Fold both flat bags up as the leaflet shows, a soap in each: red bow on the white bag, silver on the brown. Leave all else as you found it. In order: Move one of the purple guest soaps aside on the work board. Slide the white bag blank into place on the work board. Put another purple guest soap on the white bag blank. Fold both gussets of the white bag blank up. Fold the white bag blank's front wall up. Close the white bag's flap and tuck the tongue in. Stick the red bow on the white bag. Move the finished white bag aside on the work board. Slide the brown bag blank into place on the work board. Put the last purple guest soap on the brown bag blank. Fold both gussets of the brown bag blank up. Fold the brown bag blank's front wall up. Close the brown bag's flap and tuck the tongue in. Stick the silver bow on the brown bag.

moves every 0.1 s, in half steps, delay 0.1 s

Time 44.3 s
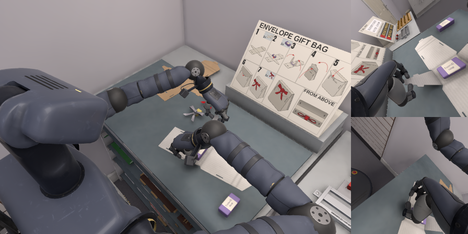C546 R495691382500600500418500557009t518529606i518561608m506545564r490542557l478541552e560647305 L524692424500600500418500557007t518469606i518437608m506456567r490458559l479460554e431659425

R536490552 L471482460t501495498i501505498m500499498r499499499l500499499
R523496534 L470490454m500499498r499499498
R506500509 L464496448m500499498l500499498
R491502485t498501499r500500499l500501500 L462504445m500500498r500499498
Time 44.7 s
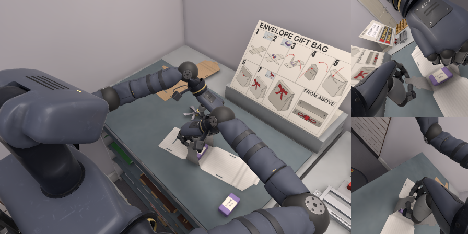C546 R500689389500600500418500557006t518530605i519557606m506545563r490543557l479541551e559646309 L518688414500600500418500557007t518469606i518437608m506455564r490458558l478459552e424660427

R478504467t500503500i500498500 L462512445
R474510462i500499500 L468518451
R475514465t501503499i500499500e506500483 L473520461
R483512475t500501500i500501501m500499501r500500501l500499501 L485518476t500497499i500503499
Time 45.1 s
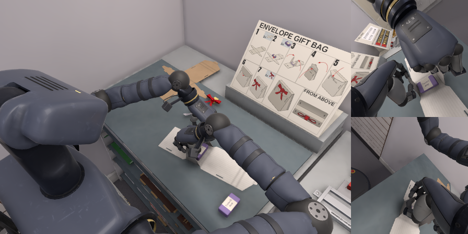C546 R495691382501600500418500557002t518533605i519555606m506545563r490543556l478542551e560647305 L510690404500600500418500557008t518469606i518437608m506455563r490457556l478458551e417664427

R493504488t499494501i499509502m500498503r500498503l501498503 L494512491t499500500i500501500
Rt499489502i498516501m500499508r500498506l501498506 L500506500t500502500i500498500
R500500500t499487501i498517500m500499508l501498507 Lt500503500i500497500
Ri498511500m500500506 Lt500505501i500495500
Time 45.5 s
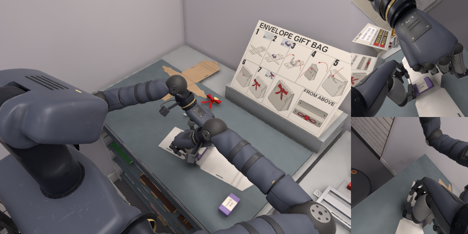C546 R494692381501600500418500557019t517523606i517570607m506543570r490541562l479539557e561647305 L510692402500600500418500557010t518471606i518435608m506455563r490457556l478458551e416664427

Rm500500504r500500502 Lt499508500i499492500m500501503r500501502l500501502
Rr500500502l500500501 Lt499508500i499491500m500500506r500500504l500501504
Rr500500502 Lt499507500i499494500m500500506r500501504l500501503
Rr500500502 Lm500500506l501502503
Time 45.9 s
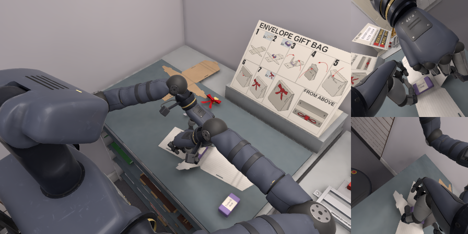C546 R494692381501600500418500557025t517519606i516575608m506543574r490541564l478539559e561647305 L510692403500600500418500557024t517480606i517426608m506456568r490458560l478460555e416664427

Lt499501500m500501505r500503504l501502503
R500488500r500500501 L500488500r500501505
R500468500 L500468500m500500502r500501503l500500502
R500464500 L488458507498500499500t500495500i500505500r500500502l500499502
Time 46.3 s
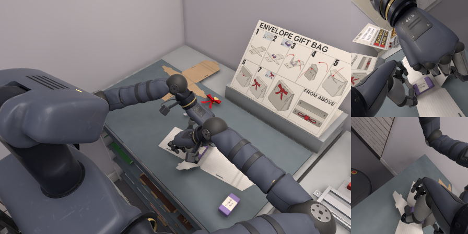C546 R494690381500600500418500557025t517519606i516575608m506543574r490541565l478539559e561646305 L510690403500600500418500557025t516481606i517425608m506457573r490460565l479462558e416664427

L466466519498500496500m500500501
R507484504500506504500t499493506i499508508 L445494534496498495500i501505500
R520468513501518510500t499488514i499516518 L432534542494500494500
R537472519503532518500t499480516i500523515 L428560546495500492500i500501500
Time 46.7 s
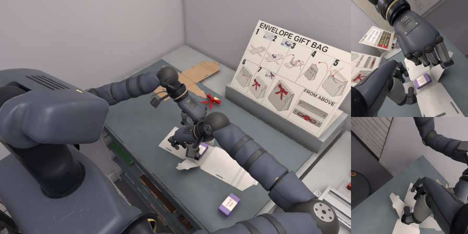C546 R495684381498600500420498560032t516515610i515581614m506543574r490540566l478539559e561644305 L502686408503600498418503557018t516477606i517431608m506457574r490460566l478461559e410662429

R553498525504544524500t499477510i500520506 L426566545495500492500t500501500i500501500
R561524527505552529500t500483503 L426566545494500494500t500499499i500504499m500500498r500500498l500500499
R563532531506554532500i500505499 L428568546494500494500t501500500i500501500m500499500r500500501l501500500
R563534531504554531500t500497499e501530451 L435560542496500495500t501497499i501502499m500500499r500500499l501500499
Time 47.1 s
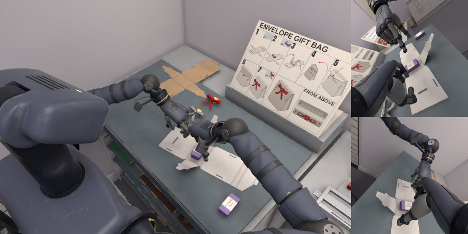C546 R507686388478597508450482585070t516489624i515604624m506543574r490540566l478539559e563650292 L484702419509599493418511556016t517476606i517433607m506457573r490460565l479461559e385666425

R562532530505554529500 L449546531496500495500t501499500i500498500m500500501r500500501l500500501
R563532528505554529500 L468528520
R563534528505554529500 L486512507t500500501i499498501
R563534528505554529500
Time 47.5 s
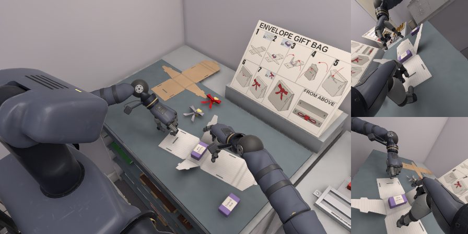C546 R518691394465591521487473595072t515488623i515606624m506543574r490540566l478539559e563654286 L477709423512599492418514556015t517475606i517432607m506457574r490460566l478461560e378666423

R560534529505554529500
R557534530507554530500
R557534530505554529500 L500500500
R550530525505548525500
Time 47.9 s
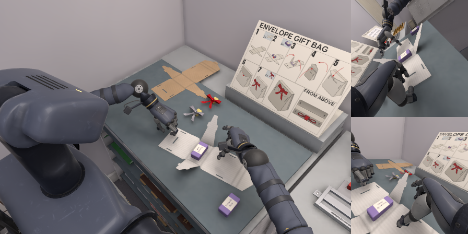C546 R532699402457580542536473589072t515488623i515606624m506543574r490540566l478539559e558666281 L477709423511599492418514556015t517474607i517431608m506457574r490460566l478461560e378666423

R539522520504538519500
R525516513501526513500
R510506506
hold
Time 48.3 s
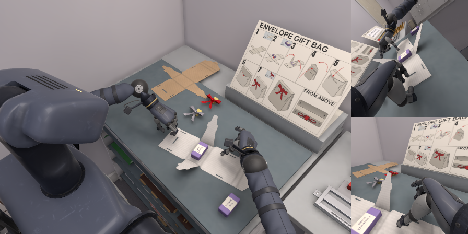C546 R538702405458575552555476580072t515488623i515606624m506543574r490540566l478539559e552675281 L477709423511599492418514556015t517474607i517431608m506457574r490460566l478461560e378666423

hold
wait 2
Rt500496499i501505498m500502506r500500502
Rt500488494i503513493m498515526r500500515l501498506
Rt500482489i504516490m497550539r497527543l499508531
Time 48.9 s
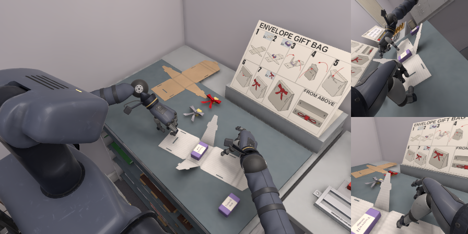C546 R538702405458575552555476580081t515483621i516611621m506547585r490540571l479538561e552675281 L477709423511599492418514556015t517474607i517431608m506457574r490460566l478461560e378666423

Rt500481486i505521485m498571528r496569543l494544544
Rt497488489i503512490m500564506r496581520l488580520
Rt500495494m501536494r501556497l492571495
Rt500498497m500518493l498538482
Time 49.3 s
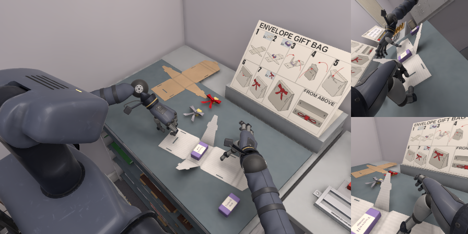C546 R538702405458575552555476580096t514465607i521629608m504622611r486619610l469611597e552675281 L477709423511599492418514556015t517474607i517431608m506457574r490460566l478461560e378666423

Rt501499499r501512494l501512489
R501504498l500505494 L500504500
R501522498502500501500m500501500r500505497l499504495 L501516498e500500500
R501538498 L504528498501500498500
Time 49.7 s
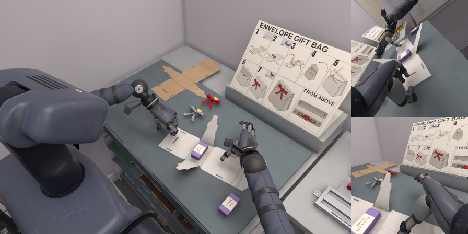C546 R538703405458575552555476580096t515464606i521629607m504631608r487630605l470623586e552675281 L477709423511599492418514556015t517474607i517431608m506457574r490460566l478461560e378666422

R501538498 L503526499
R501528498 L502520497
R500514500500502500500 L510508492
R498506499 L518500488498500499500
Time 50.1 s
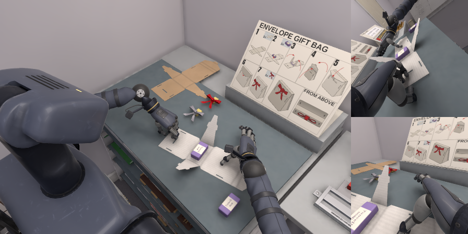C546 R538709405458574552555476580096t516463606i521629607m504631608r487631604l469624585e551677280 L478714422512599492419514556015t517475606i517431608m506457574r490460566l478461560e379668422

R498506499500500500500 L513486491492500490500
L504468498485500479500
Rt498501501 L504452498479502470500
L508442495476500463500t499499499
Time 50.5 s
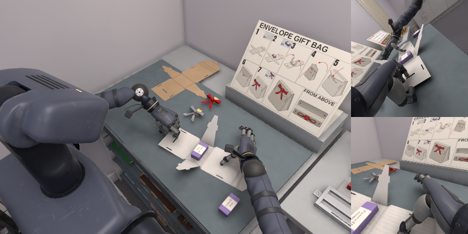C546 R538709405457574551555476580096t516463606i521629607m504631608r487631604l469624585e551677280 L480708421525595483422530555017t517476607i517431608m506457574r490460566l478461560e377669420

L514436490474500462500
L519434486475500465500t499498499
Rt498501501 L528436482481500471500t500498499
L534440477485500479500e516512498
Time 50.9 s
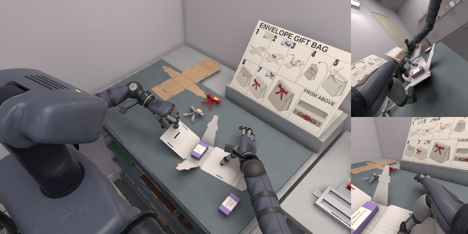C546 R538709405457574551555477580096t516463606i521629607m504631608r487631604l469624585e551677280 L484694418547583468432556547016t517475606i517431608m506457574r490460566l478461560e375673417

L538446474490500489500e522502507
L534454477496500495500e521498511
L512464493498500496500e507494507
L481482514498500496500
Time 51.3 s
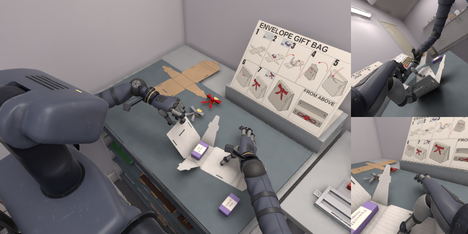C546 R538709405457574551555477580096t516463606i521629607m504631608r487631604l469624585e551677280 L491685414551579465436562545015t517474606i517431608m506457574r490460566l478461560e379673419

Rt497501501 L448516536496500495500t500500501
L431550548494500494500t500501501
L438572545494500491500
L455572533493500488500
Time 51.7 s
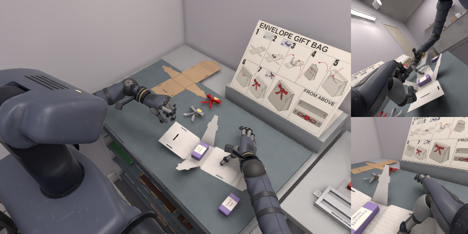C546 R538709405457574551555477580096t515464606i521629607m504631608r487631604l469624585e551677280 L478692422555575462439567542015t517475607i517431608m506457574r490460566l478461560e372674414

L476546515
Rt497501501 L492516505
L500502500500502500500
hold
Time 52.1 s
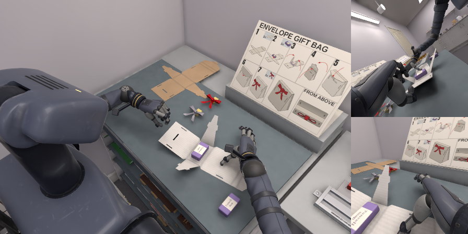C546 R538709405457574551555477580096t516464606i521629607m504631608r487631604l469624585e551677280 L475698424557572461441569541015t517475607i517431608m506457574r490460566l478461560e371677412

hold
L501526503498500499500e504506498
L502548501497500498500t501496500i501504500e510516492
L513544491t501495500i501505500
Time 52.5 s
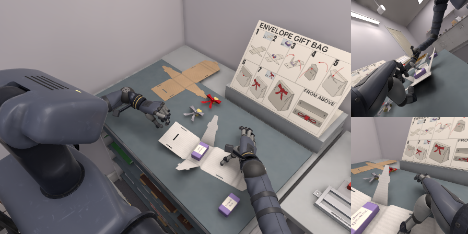C546 R538709405457574551555477580096t515464606i521629607m504631608r487631604l469624585e551677280 L475701424558571460442570541015t517475607i517431608m506457574r490460566l478461560e372677412

Rt496501501 L525524483i501505500
L529512481i500505500
L526506481t500499500i500505500
L518498488t500498500i501505500
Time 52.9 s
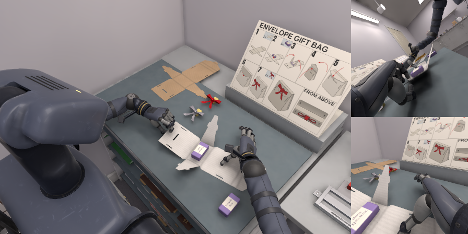C546 R538709405457574551555477580096t515464606i521629607m504631608r487631604l469624585e551677280 L481706420558571459442571541006t518470607i518439608m506457574r490460566l478461560e376682410

L512486493t500497500i501505500
Rt496501500 L512472493503500502500t500496500i501505500
L514464490504500505500t500496500i500505500
L518462488505500508500t500497500i500505500
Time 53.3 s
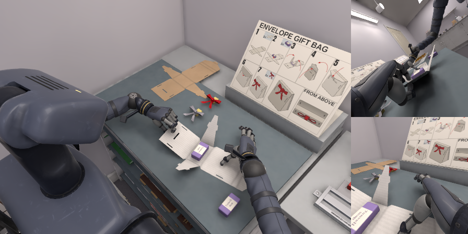C546 R538709405457574551555477580096t515464606i521629607m504631608r487631604l469624585e551677280 L483702419557572460441570542001t518466607i519444608m506457574r490460566l478461560e376681411

R500506500 L520462487506500509500t500497500
Rt497501501 L524464485508498510500t500497499e504474524
L526468481509498513500t499496499
Rt498501501 L529470481512496518500t500500499i501502499
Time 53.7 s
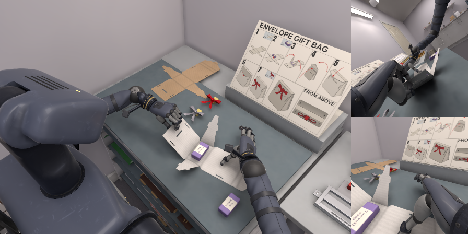C546 R538709405457574551555477580096t514463606i521629607m504631608r487631604l469624585e551677280 L488694415551579465435562545000t518463607i519448608m506456574r490460566l478461560e377675416

L533472478515494521500t500497497i501504497m500500497r500500498l501500498
L534476477515492524500t501496497i501505497r500500497l501500497
L535478475514490526500t500494498i500504498m500500497r500500497
L538482474516490527500m500500497r500500497l501500497
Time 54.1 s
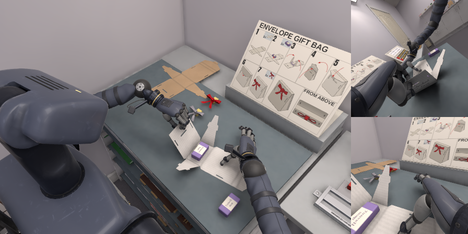C546 R538709405457574551555477580096t515463606i521629607m504631608r487631604l469624585e551677280 L494690411539589475425546547000t518464606i520451606m506455573r490460564l479461557e381670421

L538486474515490524500r500500497
L525494483509494515500t501494497m500500497r500500497l500500498
L512502493503496507500m500500497r500500497l500500498
L504506498501498503500m500500497l500500498
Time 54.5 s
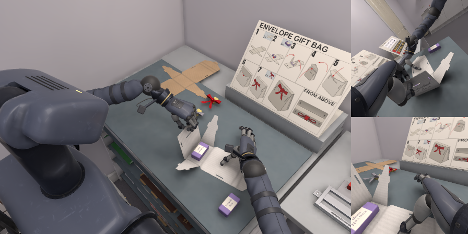C546 R538709405457574551555477580096t515463606i521629607m504631608r487631604l469624585e551677280 L500688407527595486417530546000t517464607i520451607m506454568r490460560l479461554e391665427

L504506498m500500497r500499497l500499498
L504506498m500500497l500499498
Lm500500497
Rt497502501 Lr499499499l500499499
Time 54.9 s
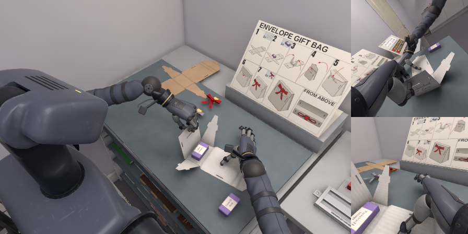C546 R538709405457574551555477580096t515463606i521629607m504631608r487631604l469624585e551677280 L500688407526595486416530546000t517463606i519451607m506454565r490459557l479460552e391665427

hold
R497502498
R475486479502500501500 Lm500501499r500498499
R450472459502500504500t499501501
R431470444503500507500t501499500
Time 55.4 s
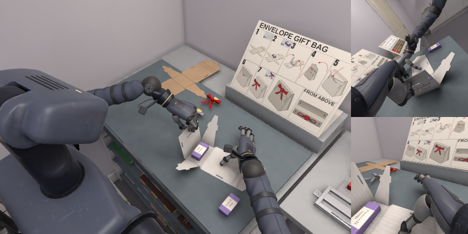C546 R535707402456574551555477580096t512465607i521629607m504631608r487631604l469624585e549679276 L500688407526595486416530546000t517463606i519450607m507455563r490458556l478459551e391665427

R424480437501500506500t502499500e479518444
R422486436500498507500t502499499e478516445
R422486436500498507500e475518446
R422488436502498508500e472518447
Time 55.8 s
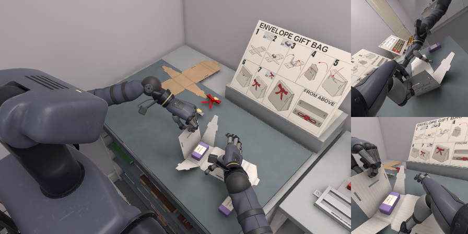C546 R519703389453571552556479580096t515464606i521629607m504631608r487631604l469624585e544683264 L500688407526595486416530546000t517463606i519450607m507455563r490457556l478459551e391665427

R424488441500498507500
R439494473500498504500
R454498509
R458492535
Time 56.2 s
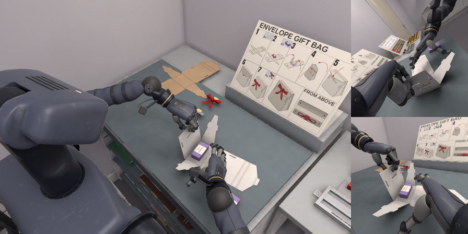C546 R505701379450569552557481580096t515464606i521629607m504631608r487631604l469624585e539687259 L500688407526595486416530546000t517463606i519450607m507455563r490457556l478459551e391665427

R462478547
R489458550
R520444551
R539444554499500502500
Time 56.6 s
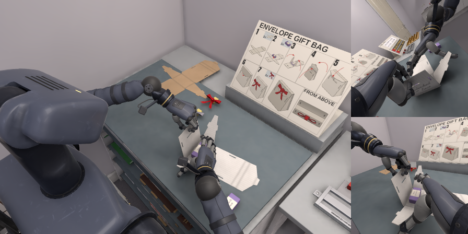C546 R499694389450569552556481580096t515464606i521629607m504631608r487631604l469624585e538690274 L500688407526595486416530546000t517463606i519450607m507455563r490457556l478459551e391665427

R545454560495500504500
R548468566492500505500
R549480572492500505500e525464564
R551496573494500506500e519468560 Lt501496499i501504497
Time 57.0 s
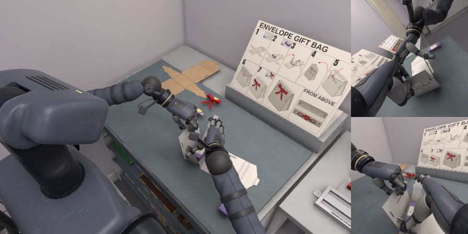C546 R509686403448570549557486581096t515464606i521629607m504631608r487631604l469624585e544684288 L500688407526595486416530546000t517463606i519450607m507455563r490457556l478459551e391665427

R548508566494500506500e511476553
R531518541487502509500e506482539
R512520515480502513500
R502522501476500515500
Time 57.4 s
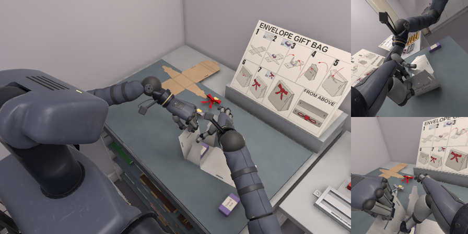C546 R517688414443570543557496582096t515464606i521629607m504631608r487631604l469624585e546679297 L500688407526595486416530546000t517463606i520450607m507455563r490457556l478459551e391665427

R499520497478500516500t500503504i500496504m500495504r500496504l502496505
R497510491t500511510i500488510m500487510r500488510l503489511
R495496482t500511509i500487510m500487510r500487510l502489511
R492490476502500497500t500510507i500486510m500488509r500487509l501489509
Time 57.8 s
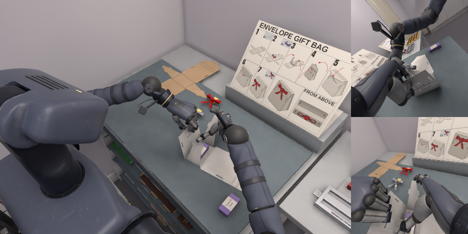C546 R516691413437570535557511581096t515468611i521625612m504625613r487626609l471619590e547678299 L500688407526595486416530546000t517463606i520450607m506455563r490457556l478459551e391665427

R492490476503500495500t500506503i500493504m500495503r500494504l500495504
R492490476504500498500t500504502i500493503m500495503r500495503l500496503
R494490477504500498500t500504502m500495502r500496503
R492494478508500495500t500505503
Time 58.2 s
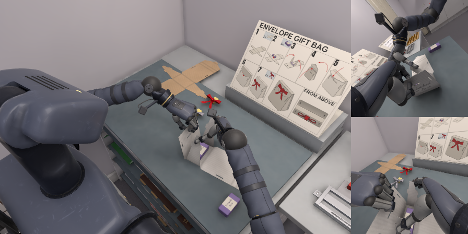C546 R514688407439570536557508582096t515479618i521610621m504613622r488613618l472609599e548679294 L500688407526595486416530546000t517463606i520450607m506455563r490457556l478459551e391665427

R491496480512500493500t500498499m500499501r500498501
R490498479513500491500t500495498m500500501
R490496482514500490500t500501501i500502499m500501500
R491498480514500490500
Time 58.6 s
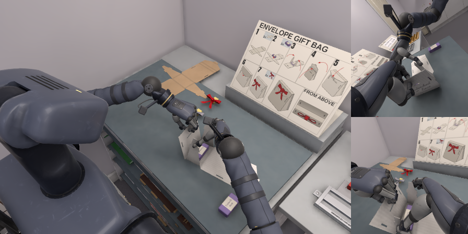C546 R512687403443570542558498582096t515478618i521609622m504611623r488610620l472608600e547681288 L500688407526595486416530546000t517463606i520450607m506455563r490457556l478459551e391665427

R490496482513500491500t500506502i500500501m500499500
R493498486510500495500t500503501i500501500
R495498490508500495500i500498501
R497500493t500501500i500499500
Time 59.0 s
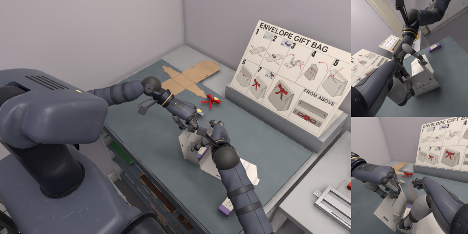C546 R511687400447570548557488581096t515484621i521611622m504610623r488610620l472608600e545683284 L500688407526595486416530546000t517463606i520450607m506455563r490457556l478459551e391665427

hold
R500500500
hold
hold
L504502498501502503500
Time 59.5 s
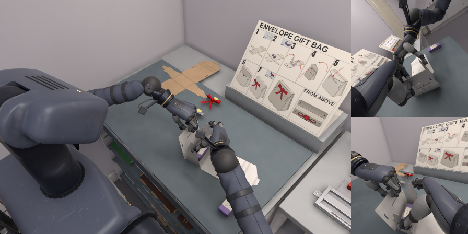C546 R510687399448570549557486581096t515485621i521610622m504610623r488610620l472608600e545684282 L500688407526595486416530546000t517463606i520450607m506455563r490457556l478459551e391665427

R502502501501500498500 L509502497503502507500
L514502493505500508500
L516502489506500509500
L519502489505500510500
